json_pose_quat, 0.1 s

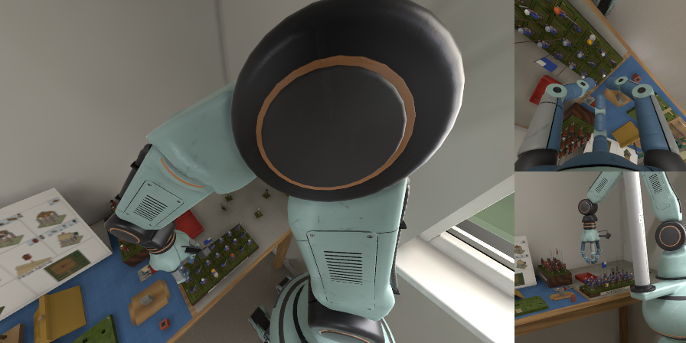R 281 216 166, -5 0 -100, -21 98 1, 20, tips 0 -18 147, 16 9 147, -15 9 147. Base. Head -41 46. Camera 34 157 698, 53 -46 -72, -65 -76 0
{"arm": {"position": [0.281, 0.216, 0.166], "rotation": [0.026, 0.104, -0.994, -0.004], "gripper": 0.020, "thumb": [0.000, -0.018, 0.147], "index": [0.016, 0.009, 0.147], "middle": [-0.015, 0.009, 0.147]}, "base": [0.000, 0.000, 0.000], "head": [-0.713, 0.801]}

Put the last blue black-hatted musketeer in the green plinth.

{"arm": {"position": [0.306, 0.198, 0.167], "rotation": [0.015, -0.062, -0.998, -0.003]}}
